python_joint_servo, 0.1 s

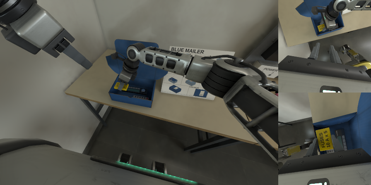R joints 79 -6 -89 64 91 -66 -21, 438 181 918, -6 41 -91, 100 -1 -7, 44. L joints 92 64 -44 140 108 -107 47, 300 210 1153, 39 -13 -91, -50 -86 -9, 33. Torso joints 427. Base. Head 12 52. Camera 114 15 1293, 61 13 -78, 20 -98 0
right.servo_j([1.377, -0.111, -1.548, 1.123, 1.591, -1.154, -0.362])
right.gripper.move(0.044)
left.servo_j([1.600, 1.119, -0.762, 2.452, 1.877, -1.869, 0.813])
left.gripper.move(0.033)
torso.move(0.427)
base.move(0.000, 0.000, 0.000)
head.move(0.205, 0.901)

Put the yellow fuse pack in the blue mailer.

right.servo_j([1.334, -0.117, -1.563, 1.087, 1.567, -1.124, -0.386])
right.gripper.move(0.035)
head.move(0.206, 0.898)
